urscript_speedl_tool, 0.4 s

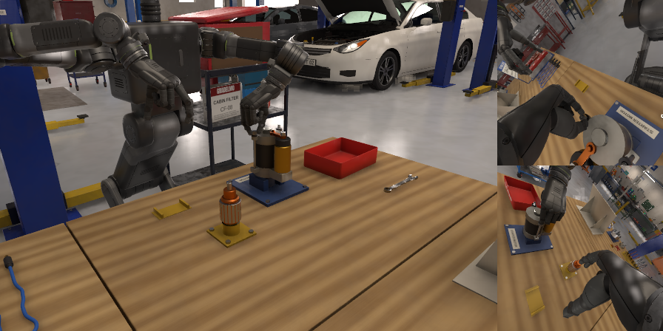R -199 232 870, 0 100 1, 97 0 -23, 93, tips 15 -7 124, 23 101 125, 6 101 126, -10 40 66, -21 39 60. L 11 316 1012, 0 100 1, 95 -1 31, 2, tips 15 -34 124, 16 -58 125, 7 -44 74, -10 -40 66, -21 -39 59. Base. Camera 1312, -1 39 92, 100 2 0

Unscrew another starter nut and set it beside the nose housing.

speedl(in_tool([0.001, 0.001, 0.000, 0.00, 0.00, 0.00]), a=5) # right
rq_move(7) # right
set_thumb([0.000, 0.000, 0.000]) # right
set_index([0.000, 0.000, 0.000]) # right
set_middle([0.000, 0.000, 0.000]) # right
set_ring([0.000, 0.000, 0.000]) # right
set_little([0.000, 0.000, 0.000]) # right
speedl(in_tool([0.001, -0.001, -0.001, 0.00, -0.01, -1.69]), a=5) # left
rq_move(255) # left
set_thumb([0.002, -0.013, -0.005]) # left
set_index([0.003, 0.017, -0.006]) # left
set_middle([0.000, 0.000, -0.007]) # left
set_ring([0.000, 0.000, -0.009]) # left
set_little([0.001, 0.000, -0.008]) # left
set_base([0.000, 0.000, 0.000])
